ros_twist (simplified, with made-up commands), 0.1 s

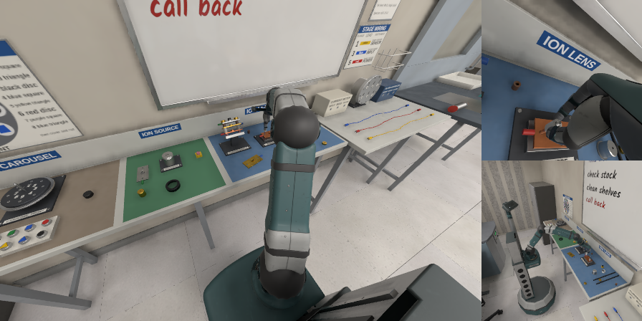R 627 -330 92, 2 3 -100, 83 -56 0, 4, tips 15 31 124, 16 56 126, 7 44 63. Base. Head -27 44. Camera 13 135 566, 64 -33 -69, -46 -89 0

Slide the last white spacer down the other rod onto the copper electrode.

twist: {linear: {x: 0.001, y: -0.001, z: -0.070}, angular: {x: 0.00, y: 0.00, z: 0.00}}
gripper: {position: 0.000}
thumb: {thumb_x: 0.000, thumb_y: 0.000, thumb_z: 0.000}
index: {index_x: 0.000, index_y: 0.000, index_z: 0.000}
middle: {middle_x: 0.000, middle_y: 0.000, middle_z: 0.000}
cmd_vel: {linear: {x: 0.000, y: 0.000}, angular: {z: 0.00}}
head: {pan: 0.00, tilt: 0.00}
